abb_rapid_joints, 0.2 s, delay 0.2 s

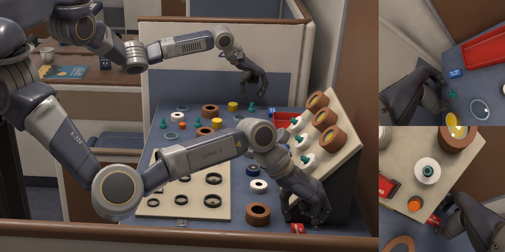R joints 21 58 -59 61 27 -66 35, 679 -156 56, 0 0 -100, 100 -6 0, 42, tips 15 18 124, 24 75 125, 6 75 125, -10 40 66, -22 39 60. L joints 58 59 -55 60 40 -63 9, 603 506 70, 0 1 -100, -94 -34 0, 42, tips 15 -18 124, 24 -75 125, 6 -76 125, -10 -40 66, -21 -39 59. Torso joints 619. Base. Camera 490 -989 699, -6 89 -46, 100 7 0
T_ROB_R: MoveAbsJ [21.1,58.2,-59.0,60.9,26.8,-65.7,34.6], vmax, fine, tool0;
T_ROB_R: g_MoveTo 42.0;
T_ROB_R: Set_thumb [14.7,18.3,124.3];
T_ROB_R: Set_index [23.6,75.3,125.3];
T_ROB_R: Set_middle [6.0,75.3,125.3];
T_ROB_R: Set_ring [-9.9,40.1,65.8];
T_ROB_R: Set_little [-21.6,39.4,60.0];
T_ROB_L: MoveAbsJ [58.3,58.9,-55.3,60.2,39.9,-62.7,8.7], vmax, fine, tool0;
T_ROB_L: g_MoveTo 42.1;
T_ROB_L: Set_thumb [15.2,-18.4,124.1];
T_ROB_L: Set_index [23.6,-75.4,125.3];
T_ROB_L: Set_middle [5.8,-75.6,125.1];
T_ROB_L: Set_ring [-9.7,-40.2,65.7];
T_ROB_L: Set_little [-21.3,-38.8,59.5];
Set_torso [619.5];
Set_base [0.0,0.0,0.0];

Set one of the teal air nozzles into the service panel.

T_ROB_R: g_MoveTo 42.1;
T_ROB_R: Set_thumb [14.7,18.7,124.6];
T_ROB_R: Set_index [23.3,75.3,125.9];
T_ROB_R: Set_middle [5.9,75.5,125.3];
T_ROB_R: Set_ring [-9.9,40.1,65.6];
T_ROB_R: Set_little [-21.4,39.4,60.1];
T_ROB_L: MoveAbsJ [58.0,57.2,-55.5,58.5,39.2,-60.2,7.9], vmax, fine, tool0;
T_ROB_L: g_MoveTo 18.9;
T_ROB_L: Set_thumb [15.2,-30.4,124.1];
T_ROB_L: Set_index [23.6,-62.8,125.3];
T_ROB_L: Set_middle [5.8,-62.9,125.1];
T_ROB_L: Set_ring [-9.7,-40.3,65.5];
T_ROB_L: Set_little [-21.1,-38.8,59.6];
Set_base [0.0,0.1,0.0];
